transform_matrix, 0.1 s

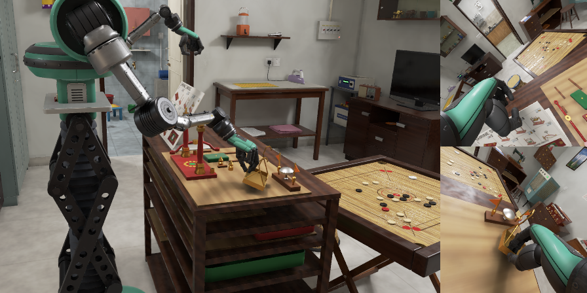R 534 -113 71, 9 -6 -99, 83 -55 11, 0, tips 15 38 124, 23 52 125, 7 53 125, -10 42 56, -22 42 51. L 473 398 428, 7 -1 -100, -100 0 -7, 8, tips 18 -30 106, 18 -64 108, 6 -44 74, -10 -40 66, -21 -39 60. Base. Camera -61 -1365 563, 35 89 -29, 94 -35 3
right matrix: 0.553 0.828 0.092 0.534 0.833 -0.550 -0.058 -0.113 0.003 0.108 -0.994 0.071; gripper: 0.000; thumb: 0.015 0.038 0.124; index: 0.023 0.052 0.125; middle: 0.007 0.053 0.125; ring: -0.010 0.042 0.056; little: -0.022 0.042 0.051
left matrix: 0.003 -0.997 0.074 0.473 -1.000 -0.003 -0.005 0.398 0.006 -0.074 -0.997 0.428; gripper: 0.008; thumb: 0.018 -0.030 0.106; index: 0.018 -0.064 0.108; middle: 0.006 -0.044 0.074; ring: -0.010 -0.040 0.066; little: -0.021 -0.039 0.060
base: 0.000 0.000 0.000

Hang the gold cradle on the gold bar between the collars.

right matrix: 0.553 0.828 0.093 0.529 0.833 -0.550 -0.059 -0.111 0.002 0.110 -0.994 0.074; thumb: 0.017 0.050 0.120; index: 0.022 0.046 0.122; middle: 0.006 0.046 0.121; ring: -0.011 0.042 0.056; little: -0.021 0.041 0.052
left gripper: 0.009
